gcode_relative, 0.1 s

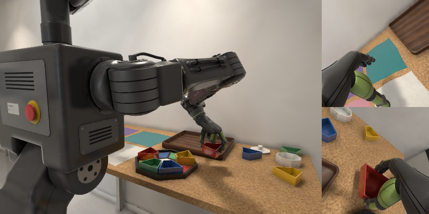R 535 -247 97, 0 0 -100, -9 -100 0, 68, tips 15 6 124, 24 89 126, 6 89 125, -10 43 56, -22 42 51. L 546 197 210, 0 0 -100, -100 0 0, 96, tips 15 12 123, 21 -106 124, 4 -106 125, -13 -107 122, -28 -104 102. Base. Camera -263 -453 386, 86 49 -14, 50 -87 1

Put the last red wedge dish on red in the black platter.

T1 G91 G1 X-7.7 Y8.9 Z0.5 A0.0 B0.0 C0.0 S53.6
T2 G91 G1 X-0.1 Y0.3 Z0.0
